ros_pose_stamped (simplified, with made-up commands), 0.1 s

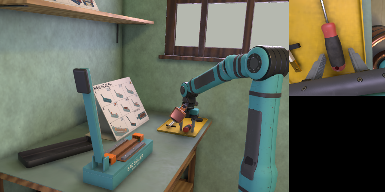R 515 -270 819, 1 0 -100, -97 -26 -1, 55. Camera -184 1004 1305, 61 -77 -21, -78 -63 3
pose: {position: {x: 0.5149, y: -0.2698, z: 0.8189}, orientation: {x: -0.792, y: 0.610, z: -0.003, w: 0.001}}
gripper: {position: 0.0549}

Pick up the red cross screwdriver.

pose: {position: {x: 0.5146, y: -0.2695, z: 0.8186}, orientation: {x: -0.795, y: 0.606, z: -0.003, w: 0.001}}
gripper: {position: 0.0149}
